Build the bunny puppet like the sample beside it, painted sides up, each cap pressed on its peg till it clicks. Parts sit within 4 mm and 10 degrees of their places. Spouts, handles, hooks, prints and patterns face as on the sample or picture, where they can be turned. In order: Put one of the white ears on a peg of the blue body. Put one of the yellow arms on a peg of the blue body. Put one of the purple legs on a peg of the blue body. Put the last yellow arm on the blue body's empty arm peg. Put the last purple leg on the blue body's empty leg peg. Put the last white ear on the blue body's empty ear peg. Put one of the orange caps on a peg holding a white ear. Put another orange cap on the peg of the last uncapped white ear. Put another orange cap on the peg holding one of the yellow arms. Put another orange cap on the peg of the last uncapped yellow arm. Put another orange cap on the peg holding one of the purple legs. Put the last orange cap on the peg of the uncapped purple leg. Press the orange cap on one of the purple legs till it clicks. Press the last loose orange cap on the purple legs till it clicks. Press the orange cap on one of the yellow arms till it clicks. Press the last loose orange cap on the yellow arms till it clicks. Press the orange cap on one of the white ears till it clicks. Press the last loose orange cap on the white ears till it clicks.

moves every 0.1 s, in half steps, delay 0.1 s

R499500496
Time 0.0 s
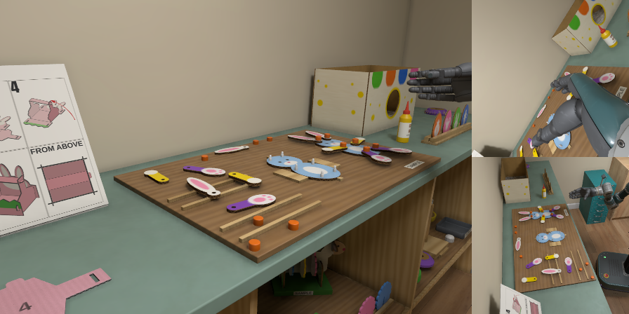C518 R599521450402506519520513597096t515488623i521606624m504606625r487607622l472604602e695577406

Rm500498500
Ri498500500m500481499r500489501l500498501
R499498498i496500500m500456485r500458494l502476507
Ri495500500m502445462r502437467l506446496
Rm502459456r503450448l507439468
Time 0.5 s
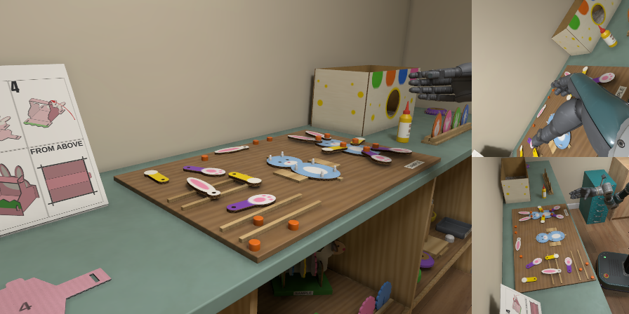C518 R599521450402506519520513597080t515488623i517606624m504561609r488562613l474576609e695577406

Ri498500500m502483469l505462455
Rl501489465
Rm500499494l500500486
Ri500499500m500500496r500501495l500501494
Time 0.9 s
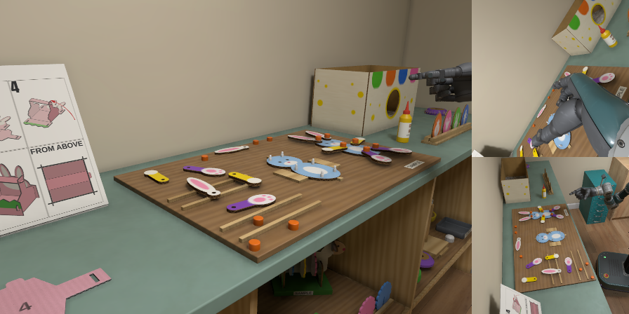C518 R599520450402506519520513597072t515488623i515605624m506544577r490540571l478538563e695577406

R497500499t500506501i500494501
R496500501t500511501i500489501
Rt500512501i500486498r500500499
Rt500511499i500486492
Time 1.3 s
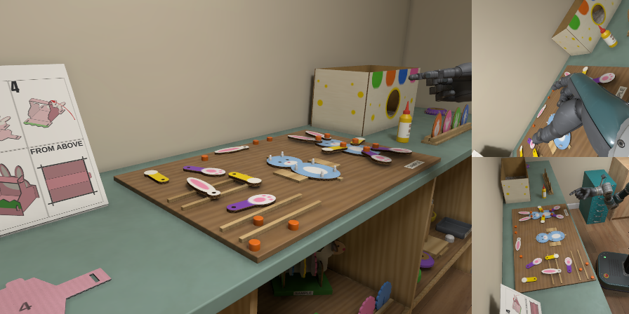C518 R599521450402506519520513597055t515498624i516593625m506544575r490541566l478539560e694577406

Rt500511493i500487484
Rt500512485i500489485
Rt500510484i500496492
Rt501509489i501496498
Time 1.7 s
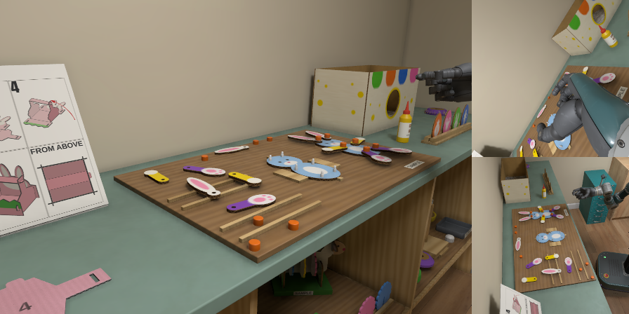C518 R599521450402506519520513597032t516513611i516578608m506544575r490540566l478539560e694577406

Rt500505495
R498498494t500503498i500497499
Ri500497499m500500499l500500499
Rt500503499i500495498m500500497r500500497l501501498
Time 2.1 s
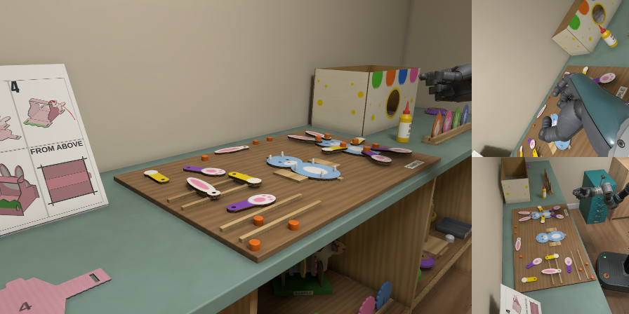C518 R599520450402506519520513597026t516518606i516575608m506544575r490540566l478539560e694577406

Rt501500500i500499500m501500500r500500499l501500500
Rt501500500i500502500m500500501r500500501
Rl500500501
Rr500500501 B502506504
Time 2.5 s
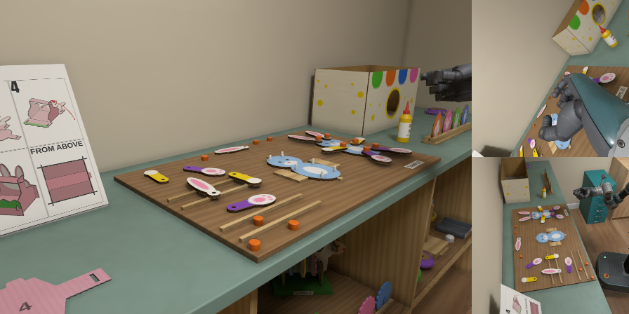C518 R599520450402506519520513597025t517519606i517574607m506544574r490540566l479539560e694577406

B505516510
B509528518
B512539524
B514548530
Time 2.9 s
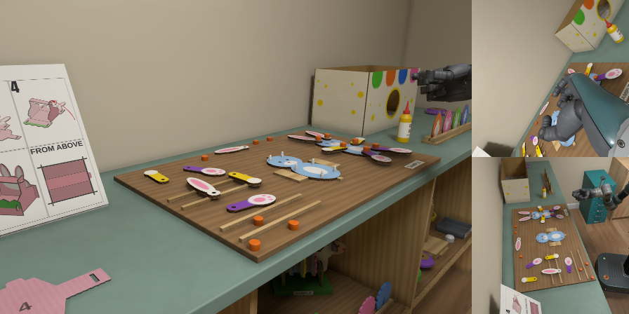C518 R587520447401506516516513598025t517519606i517575607m506544574r490540566l479539560e680577407

B516555534
B518560538
B519564540
B518566541
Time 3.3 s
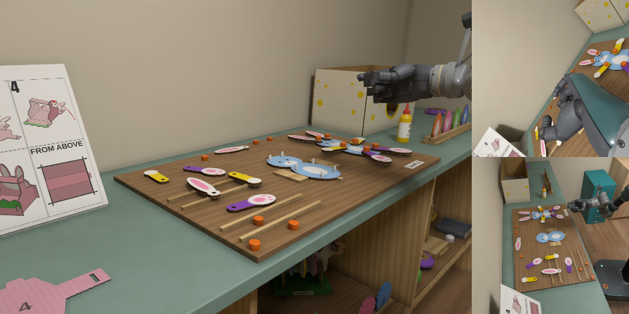C518 R551520436400506506506513599025t517519606i517575607m506544574r490540566l479539560e647577406

B518566541
B518564540
B517560538
B515553534
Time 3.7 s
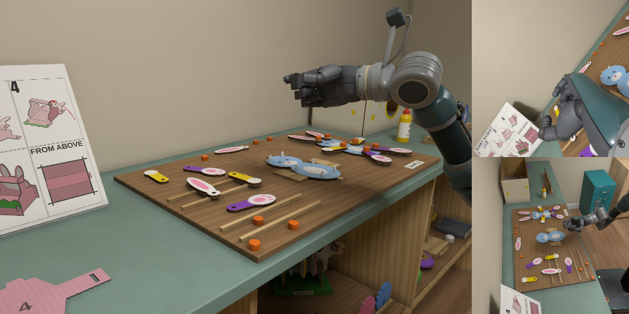C518 R512520419400506494495513599025t517519606i517575607m506544574r490540566l479539560e611577400

B513545529
B511536523
B509527517
B506516510
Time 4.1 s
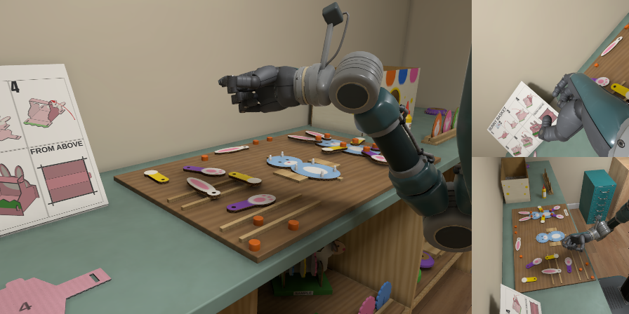C518 R485520404401506485486513598025t517519606i517575607m506544574r490540566l479539560e590577395

hold
hold
hold
hold
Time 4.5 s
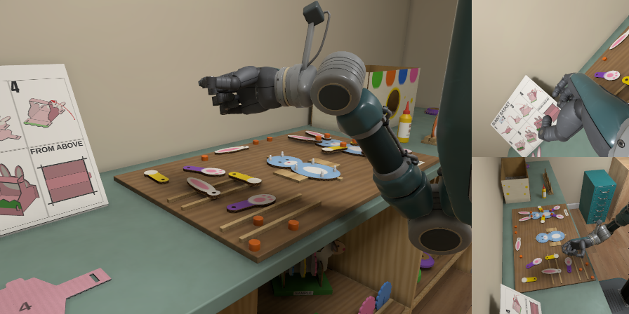C518 R484520403401506485486513598025t517519606i517575607m506544574r490540566l479539560e588577395

hold
hold
hold
hold
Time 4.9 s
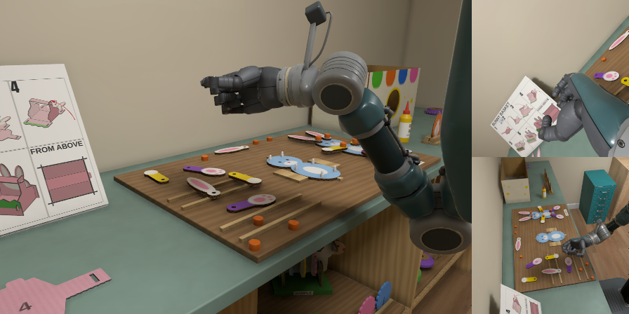C518 R483520403401506485486513598025t517519606i517575607m506544574r490540566l479539560e588577395

hold
hold
R497498497504500499500
R495498497509500497500
R492498501516500497500e500496506
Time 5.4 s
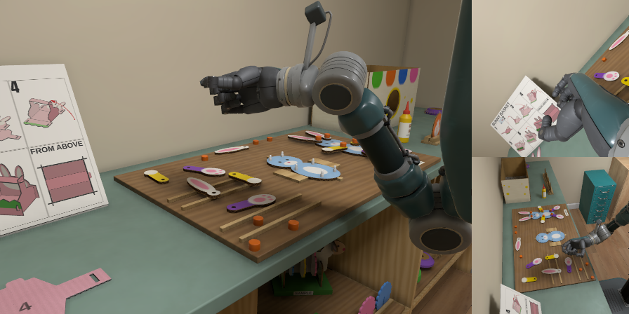C518 R483520403401508485486510598025t517519606i517575607m506544574r490540566l479539560e587577395

R488498502522498495500e500496506
R486496502527498493500e497494509
R482494504534500493500e496492514
R480494504539500491500e495490516
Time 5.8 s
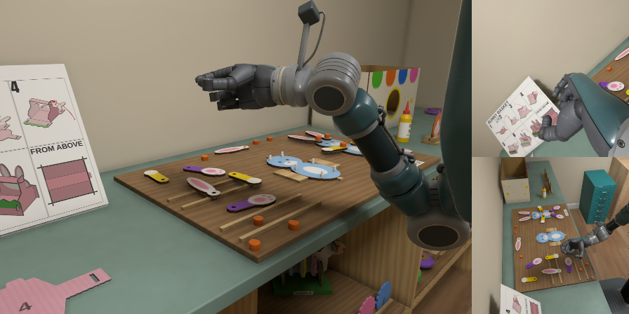C518 R480520404402515486485492599025t517519606i517575607m506544574r490540566l479539560e587576397

R478494505545500489500e496490518
R477494506551500487500e494488519
R473496507556500486500e494486521
R472496509562502484500e495484523
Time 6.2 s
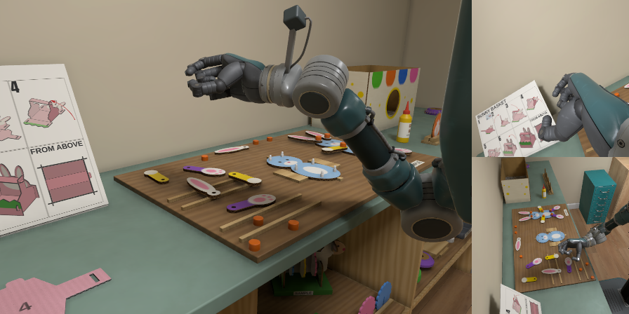C518 R475519406404527494482459590025t517519606i517575607m506544574r490540566l479539560e585573401

R470496512566502482500e494482525
R468496513572504482500e492480528
R467496515578506481500e492478528
R468496517584508479500e492476528
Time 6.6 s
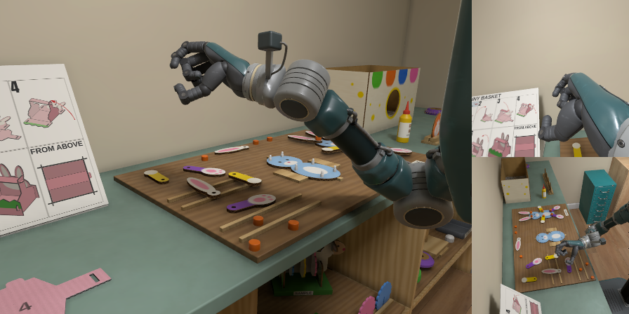C518 R469519410408537511477427564025t517519606i517575607m506544574r490540566l479539560e584569407

R468496517587508477500e493474530
R466496520593510476500e493472530
R468496523597512474500e493470530
R468496525601514475500e493470530
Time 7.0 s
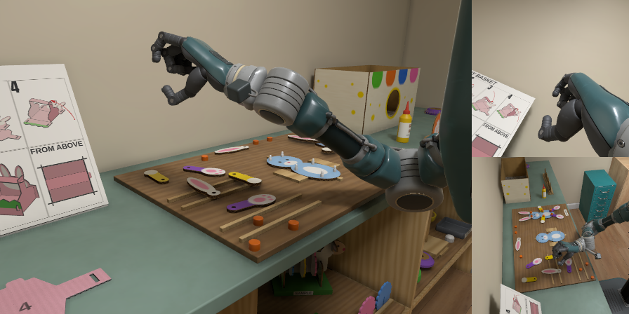C518 R463518416416536542465407509025t517519606i517575607m506544574r490540566l479539560e582563413

R468496525605516474500e494468532
R468496525609518474500e494466532
R471496526611518474500e496464531
R473496526613518473500e497462530
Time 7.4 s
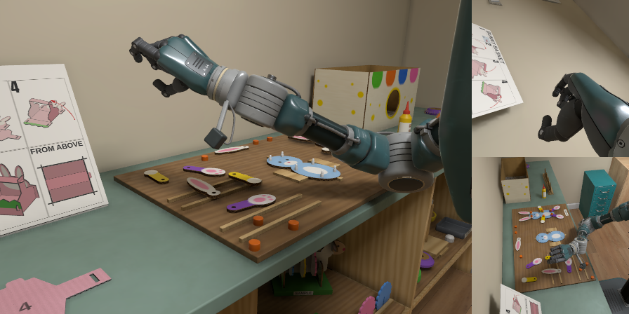C518 R456516424429501571443440444025t517519606i517575607m506544574r490540566l479539560e580556420

R473496526616516474500e497460528
R475500525620516475500e499460528
R477504525621516477500e499460528
R478508524621514477500e499458528
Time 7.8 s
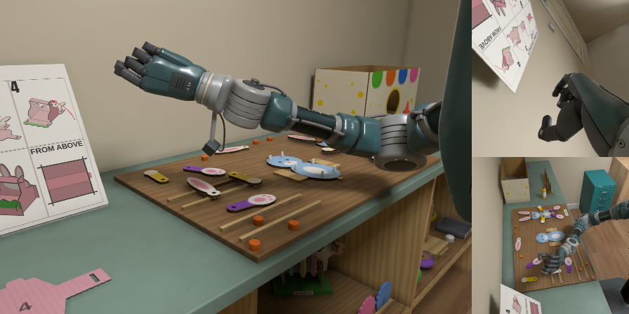C518 R451514429434454559430511430025t517519606i517575607m506544574r490540566l479539560e580548426

R482514527620512475500e500458525
R484518528620510475500
R487524532620508475500
R491532537618504474500e502458520
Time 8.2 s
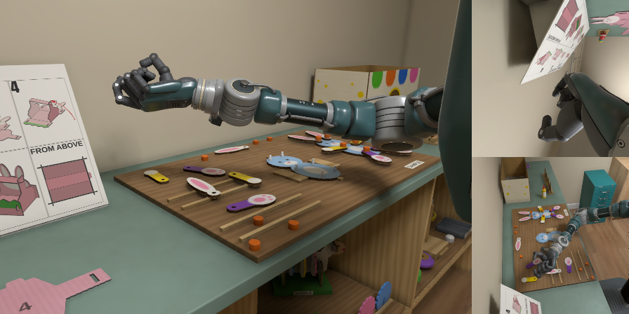C518 R447518434426433512433569473025t517519606i517575607m506544574r490540566l479539560e580538431

R497538541615500472500e504460518
R505544547611496472500e504458518
R511548553608494471500e506458517
R520550561603492468500e505462515
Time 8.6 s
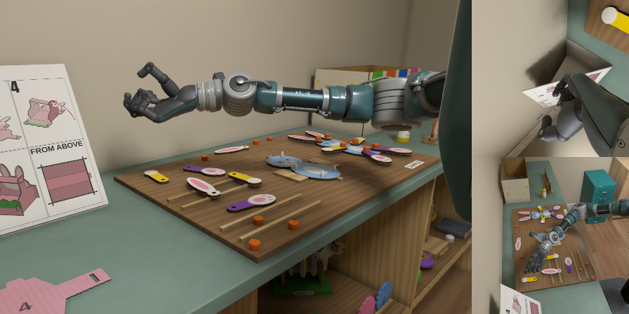C518 R447527441416455469447580528025t517519606i517575607m506544574r490540566l479539560e581530435

R528550566598488465500e506464513
R537550572593486463500e506460513
R545548578587486463500e506460513
R550544580580484463500
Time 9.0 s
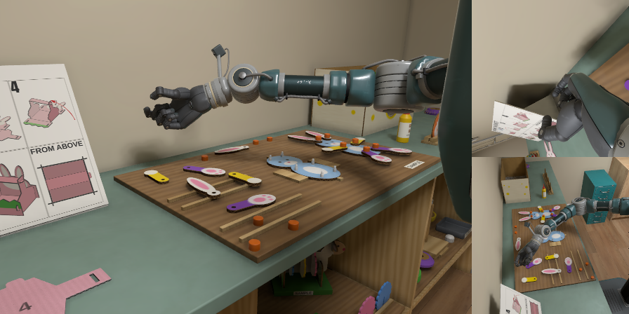C518 R453540456416508447459554574025t517519606i517575607m506544574r490540566l479539560e583522437

R557538582573482461500
R563534582566482459500
R568528579560484459500
R569522576554484459500
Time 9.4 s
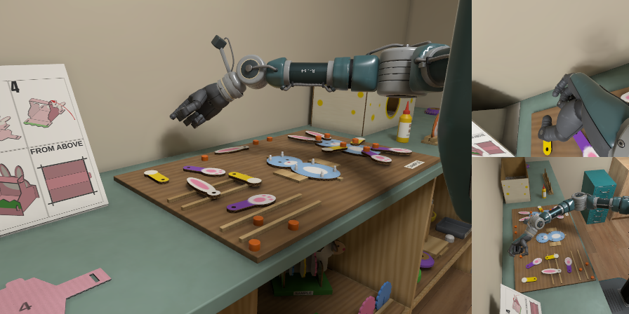C518 R466550474432557454460523589025t517519606i517575607m506544574r490540566l479539560e585515439

R570516572548484461500
R571510567541484463500
R568508560535486465500
R564504555532488468500
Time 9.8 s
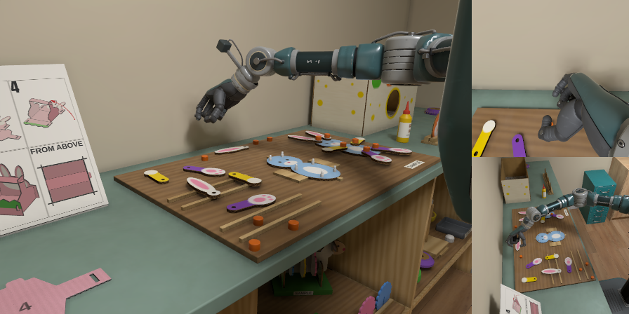C518 R484555492459587473452504588025t517519606i517575607m506544574r490540566l479539560e587510440

R559500546526490470500
R553498539521490474500
R546496531516492478500
R538496525513494481500
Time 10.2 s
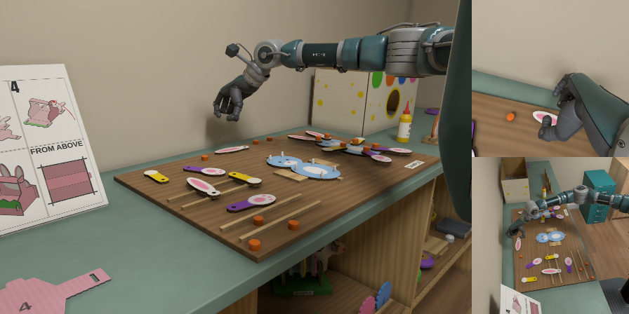C518 R495556501476596485447500585025t517519606i517575607m506544574r490540566l479539560e588507440

R529496518510496486500
R518498509508496491500
R509498503
hold
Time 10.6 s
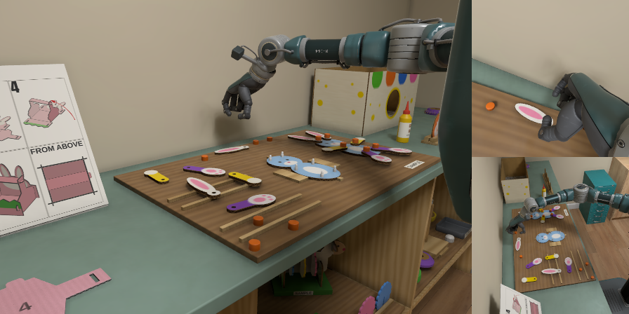C518 R501555505485598490444500583025t517519606i517575607m506544574r490540566l479539560e589506440

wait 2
R501498496
hold
R501510497
R501528497
R501556496
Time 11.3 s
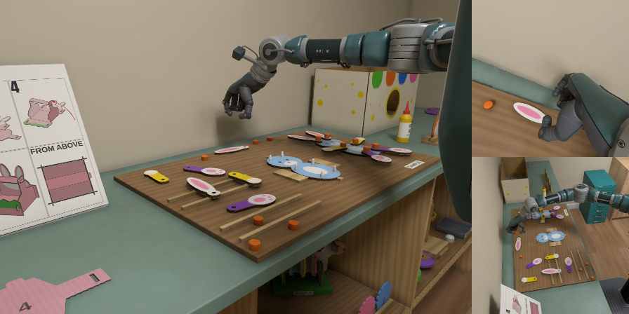C518 R501557505485598490444500583025t517519606i517575607m506544574r490540566l479539560e589507440

R501580496499500498500
R501580496
R501560496
R501532497
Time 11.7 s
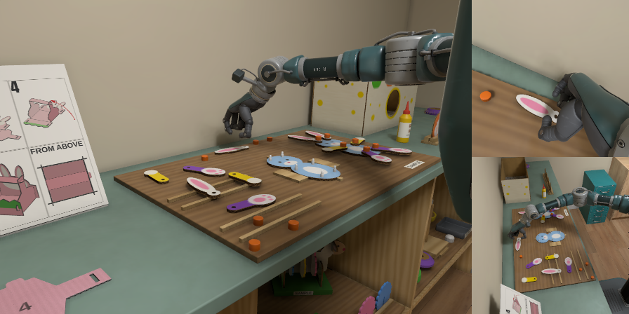C518 R501572505486598490444501583025t517519606i517575607m506544574r490540566l479539560e587514439

hold
hold
hold
R501498496
hold
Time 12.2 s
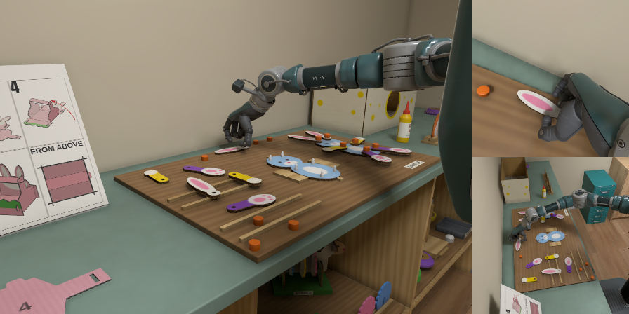C518 R501575505486598490444501583025t517519606i517575607m506544574r490540566l479539560e587514439

R502500499503502501500
R505506503
R507512502505500503500
R504516501505500503500
R501516497
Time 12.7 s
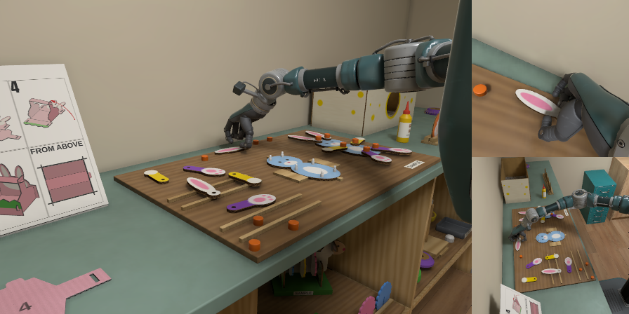C518 R502577506485599492444498583025t517519606i517575607m506544574r490540566l479539560e588516439

R501514496503502501500
R501510496
hold
hold
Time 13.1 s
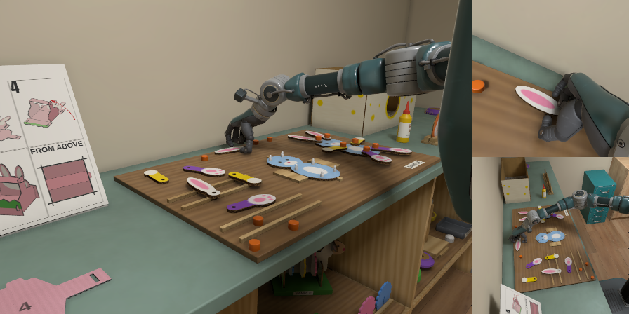C518 R502579507484598494445496584025t517519606i517575607m506544574r490540566l479539560e588517439

Rt499503501i500497501
Rt500508501i501491501
Rt500511500i501488500
Rt501510500i502488500
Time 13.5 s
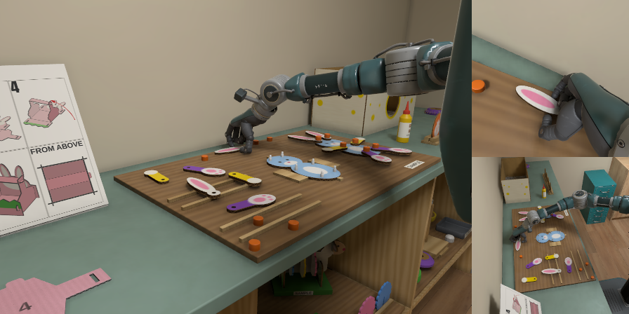C518 R502579506484598494445496584016t517524607i517567608m506544574r490540566l479539560e588517439

R499502498t500504500i500499500
Rt499498499i500497498m500500499r500500499l500500499
Rt499501497i500495496m500500497r500500497l500500497
Rt500503498i501493497
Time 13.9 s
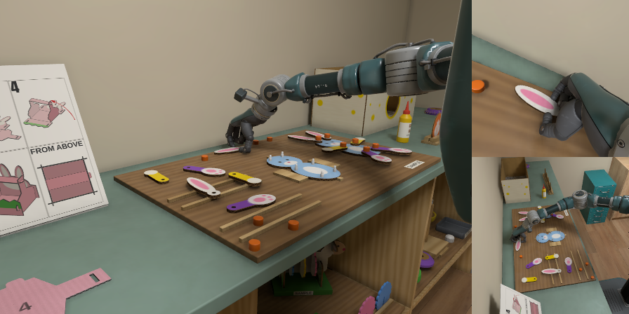C518 R502580507484598494445496584016t517523606i518565607m506544573r490540565l479539559e588517439

Rm500500497r500500497l501500497
Rt500506499i501492498m500500497r500500497l501501498
Rt500505498m500500497r500500497l501501498
Rm500500497r500500497l500500498
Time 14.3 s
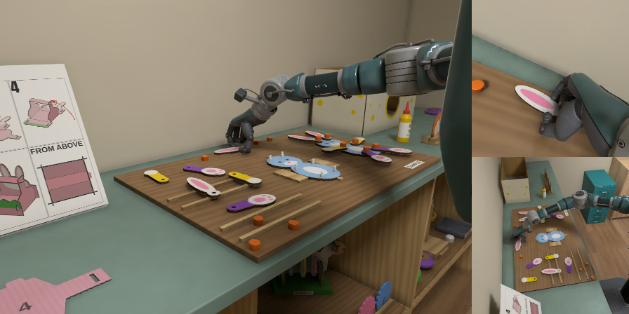C518 R502579507484598494445496584015t517525607i517565608m506544569r490540561l479540555e588517439

Rm500500497r500500497l500500498
R501498496
R504484492500506500500i502492496m500500497r500501497l500501498
R508470485500516500500m500500497
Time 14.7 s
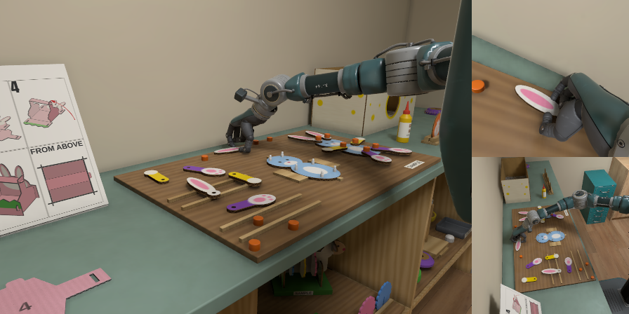C518 R503578506484598494448496585014t518525607i518565609m506544565r491541558l479541552e589516439

R515458474500534500500t499502498i501494497l500501498
R520458464498550501500t499501498i501495498m500501499r499502499l500501499
R522468459498556501500t499502498i501494498m500501500r499502500
R523478456498558501500i501493497
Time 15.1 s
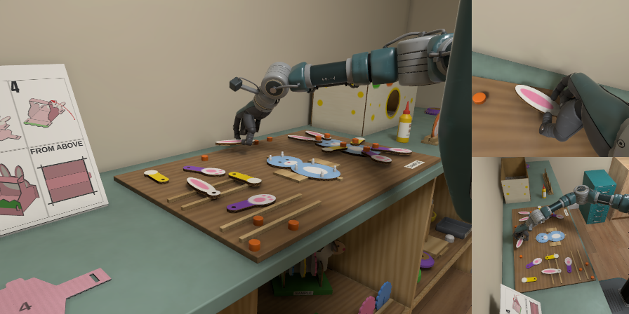C518 R507571499482598499480497598015t517525607i518565609m506545564r490543557l478542551e595510440

R525486456498558501500t500504498r500501500
R527492453498558501500i501492497m500500499
R527498453498560501500t500505497i502491496r500500499
R524502452498560501500
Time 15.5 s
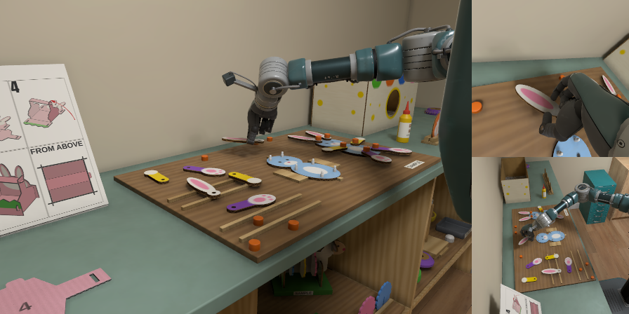C518 R512569492481598506517498599015t518525607i517565609m506545563r490543557l478542551e596510440

R526508451497558499500
R525514454497552499500
R521516461497540499500
R512514473500528500500
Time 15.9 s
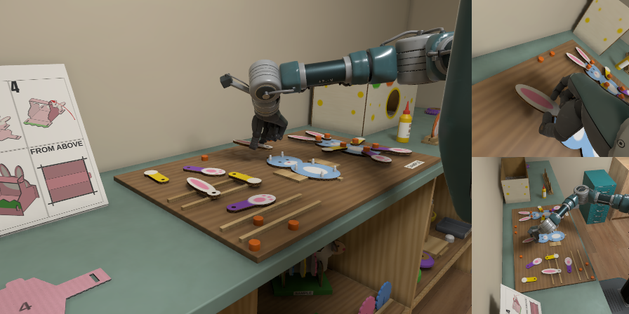C518 R517572483484598511551499586015t518525607i518566609m506545563r490543556l478542551e592511440

R506506485500514500500t499503498i501492497
R502502493t498500498i500495497
Rm500500501r500500501l500500501
Ri501495498m500500502
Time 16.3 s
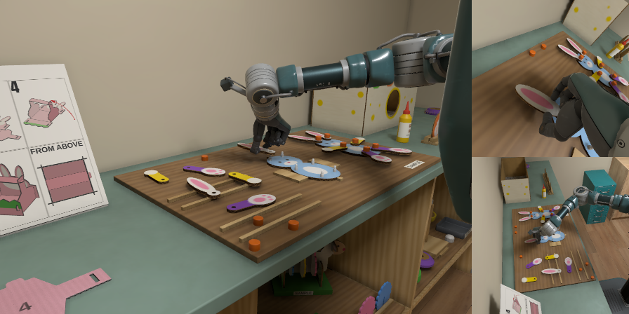C518 R518573482485598512556499583016t517524606i517565608m506545563r490543556l478542551e592512440

R499500498t500502499r500499502l501499502
R499504498499498498500m500500502
R501506497499496496500
R501508497
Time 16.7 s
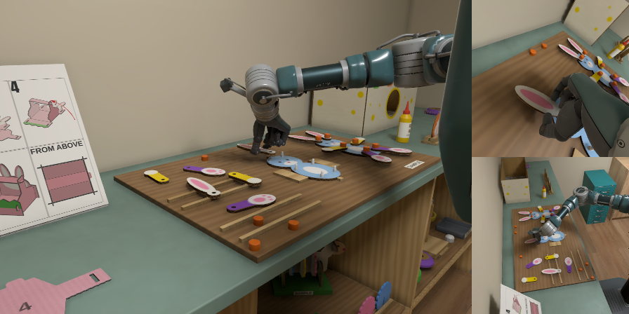C518 R518574482486598511555498584015t517524607i517565608m506545565r490542558l479541553e591512440

R501508497499498498500
R499508498
R499508498
R499508498
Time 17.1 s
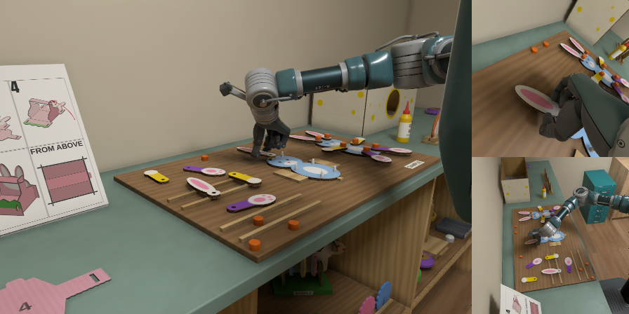C518 R518576482487598511554498584015t517524607i517565608m506545566r490542558l479541553e591513440

R501508497
R501508497
R501508497
Ri501495498
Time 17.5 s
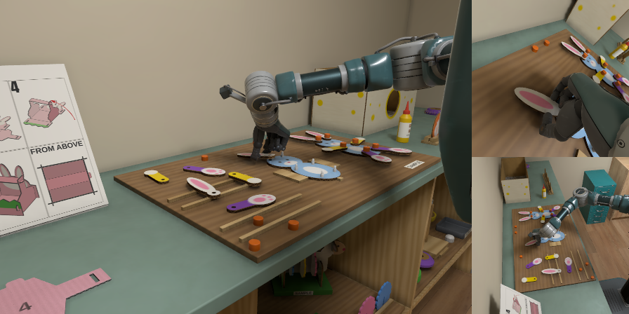C518 R518577482486598511554498584015t517524607i518565608m506545566r490542558l479541553e591514440

R499498498t499503499i501494498m500500499l500500499
Rr500501498l500501499
Rm500500498
R501498497t500503498i501494497l500501499
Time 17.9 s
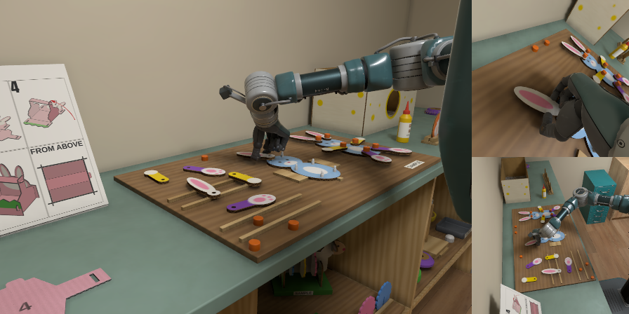C518 R518577482487599511554498584015t517525607i517565608m506545564r490543557l478541552e591514440

hold
hold
R501496497500504500500t500502499i501495498
R501496497500506500500t500501499i501498499
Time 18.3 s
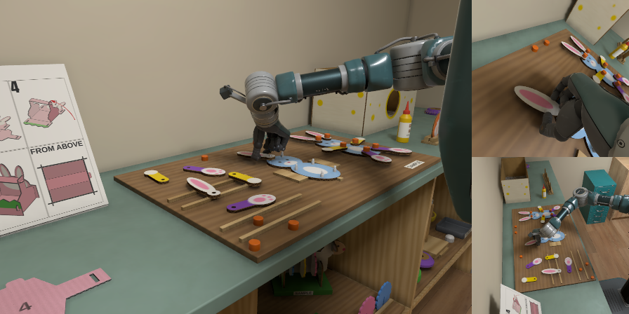C518 R518577482487598511556498583015t517525607i517565608m506545563r490543557l478542551e591514440

Rt500499500i500501500
Rt500498500
R499496498t499497500i499502500
Rt499497500i499503500
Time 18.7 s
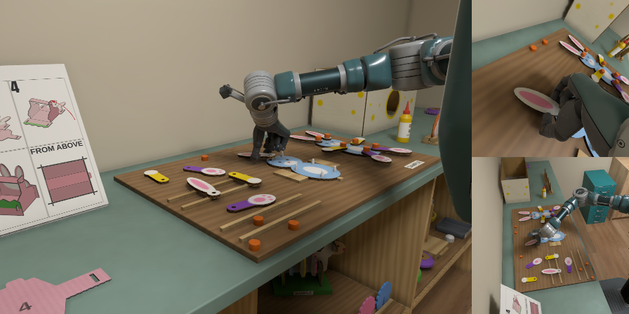C518 R518576482487598511557498582018t517523607i517567608m506545563r490543557l478542551e590514440

R499492498t499496500i499506500m500500502r500499501l500499501
R498488494t500499499m500499505r500498504l500500503
R487476487503502501500i500503499m500499507l500499504
R469466477503504503500m500499507
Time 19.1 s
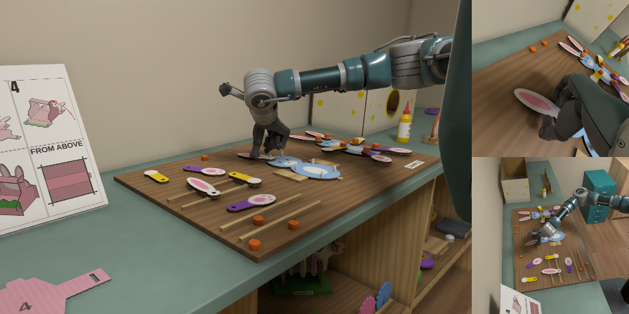C518 R516573481486598512557498582022t517521606i517572608m506544569r490541560l478541555e590513440

R440464459504508505500m500500505r500498503l501497504
R416470444504512507500m500500503r500498503l501498503
R402480433508514510500m500500502r500499503l501499503
R399490430510516511500
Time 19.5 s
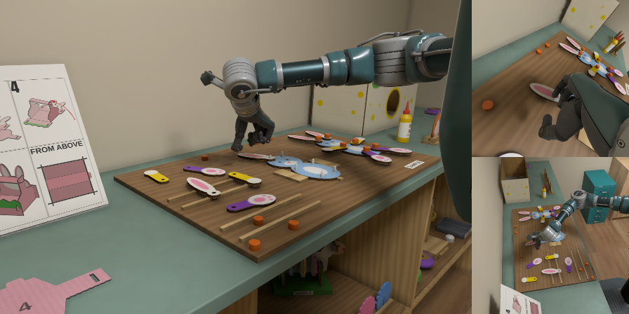C518 R501568471482597516563498577022t517521606i517572608m506543574r490539564l479539558e575512438

R401498430510516511500r500501501
R401504430510516511500r500501501l500500501e396500459
R401510430510516511500r500501501e390502448
R400514432510516511500r500501501e393510437
